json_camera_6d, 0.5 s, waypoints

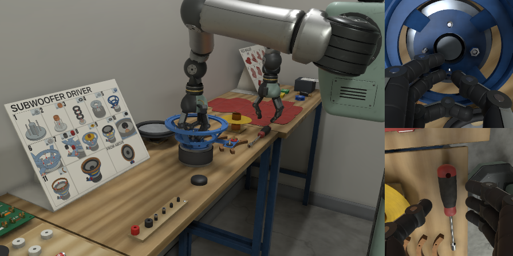R 313 -49 1573, -2 95 31, 87 17 -46, 44, tips 0 -32 145, 23 30 147, 0 30 147, -23 30 146. L 2 22 1309, -3 95 32, -96 6 -28, 5, tips 0 12 144, 23 -15 147, 0 -11 147, -23 20 108. Base. Camera 1380, 3 -95 -32
{"right": {"position": [0.313, -0.049, 1.573], "rotation": [0.488, -0.261, 0.833, 0.872, 0.171, -0.458], "gripper": 0.044, "thumb": [0.000, -0.032, 0.145], "index": [0.023, 0.030, 0.147], "middle": [0.000, 0.030, 0.147], "ring": [-0.023, 0.030, 0.146]}, "left": {"position": [0.002, 0.022, 1.309], "rotation": [0.286, 0.320, -0.903, -0.958, 0.064, -0.281], "gripper": 0.005, "thumb": [0.000, 0.012, 0.144], "index": [0.023, -0.015, 0.147], "middle": [0.000, -0.011, 0.147], "ring": [-0.023, 0.020, 0.108]}, "base": [0.000, 0.000, 0.000]}

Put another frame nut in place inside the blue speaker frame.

{"right": {"position": [0.313, -0.049, 1.573], "rotation": [0.488, -0.261, 0.833, 0.872, 0.171, -0.458], "gripper": 0.044, "thumb": [0.000, -0.032, 0.145], "index": [0.023, 0.029, 0.147], "middle": [0.000, 0.030, 0.147], "ring": [-0.023, 0.029, 0.147]}, "left": {"position": [0.002, 0.025, 1.310], "rotation": [0.286, 0.320, -0.903, -0.958, 0.063, -0.281], "gripper": 0.000, "thumb": [0.000, 0.005, 0.141], "index": [0.023, -0.014, 0.147], "middle": [0.000, 0.001, 0.142], "ring": [-0.023, 0.020, 0.108]}, "base": [0.000, 0.000, 0.000]}
